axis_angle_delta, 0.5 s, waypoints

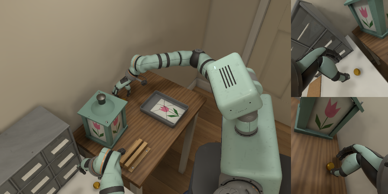R 600 -302 53, -1 0 -100, 89 46 0, 38, tips 12 14 105, 20 65 105, 5 65 105. L 574 158 113, 0 0 -100, -98 21 0, 49, tips 13 -9 104, 20 -70 106, 5 -70 106. Base. Camera 282 552 990, 16 -67 -72, -97 -23 0

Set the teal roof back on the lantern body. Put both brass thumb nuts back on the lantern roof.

right position: 0.0 -0.1 0.1; rotation: -0.80 -0.15 -0.59 0.3; gripper: 3.8; thumb: 0.0 0.0 0.0; index: -0.1 0.1 0.0; middle: 0.0 0.0 0.0
left position: -0.2 0.0 -6.0; gripper: 4.9; thumb: 0.0 0.1 0.0
base: 0.0 0.0 0.0
